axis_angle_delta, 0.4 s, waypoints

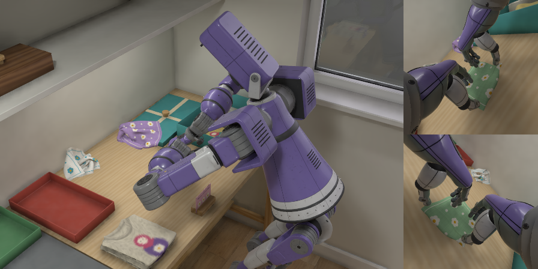R 450 -11 45, 2 1 -100, 91 42 2, 48, tips 15 15 124, 21 78 125, 4 78 125, -13 78 122. L 426 77 46, 2 -2 -100, -90 43 -3, 48, tips 15 -15 124, 21 -78 125, 4 -79 126, -13 -79 121. Base. Camera -515 1331 1281, 44 -70 -55, -85 -53 0

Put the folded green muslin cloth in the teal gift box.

right position: 0.0 0.0 -2.7; rotation: 0.04 -0.06 1.00 0.4; gripper: 4.8; thumb: 0.0 0.0 0.0; ring: 0.0 0.0 0.0
left position: 0.0 -0.1 -2.7; rotation: -0.28 -0.86 -0.44 0.1; gripper: 4.9; thumb: 0.0 0.0 0.0; index: 0.0 0.0 0.0; middle: 0.0 0.0 0.0; ring: 0.0 0.0 0.0
base: 0.0 0.0 0.0
